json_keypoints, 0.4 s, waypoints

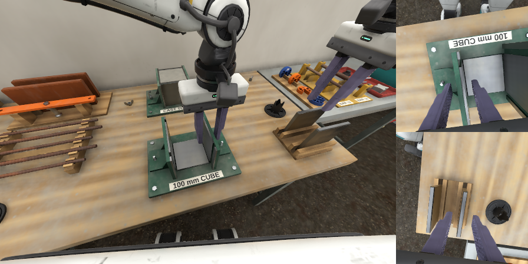R 438 -368 945, 0 0 -100, 98 20 0, 40. L 379 -46 880, 0 0 -100, -20 98 0, 40. Base. Head -3 50. Camera 147 -4 1177, 64 -3 -77, -5 -100 0
{"right": {"points": [438.1, -367.8, 1064.7, 409.0, -373.9, 944.6, 468.0, -361.6, 944.8]}, "left": {"points": [379.0, -45.7, 1000.0, 373.5, -16.4, 880.0, 385.4, -75.1, 880.1]}, "base": [0.0, 0.0, 0.000], "head": [-0.053, 0.871]}

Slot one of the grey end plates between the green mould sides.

{"right": {"points": [438.3, -367.7, 1057.7, 414.9, -372.5, 937.7, 462.2, -362.7, 937.8]}, "left": {"points": [378.5, -45.5, 1008.2, 372.7, -16.1, 888.2, 384.7, -74.8, 888.2]}}
